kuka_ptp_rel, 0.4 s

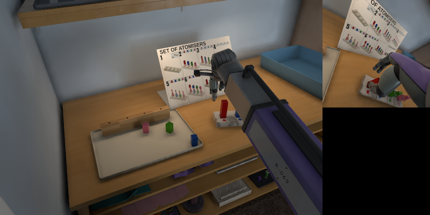R joints 28 103 117 -15 -69 23, 646 -351 956, -1 -2 -100, 64 -77 1, 36, tips 14 22 121, 24 73 123, 6 73 123, -9 32 78, -18 32 69. Torso joints 522. Base. Camera 170 331 1466, 63 -52 -57, -66 -75 -5

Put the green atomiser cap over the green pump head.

PTP_REL {A1 -10.91, A2 -0.81, A3 21.8, A4 -11.25, A5 -8.05, A6 22.79}
GRIP(36.3)
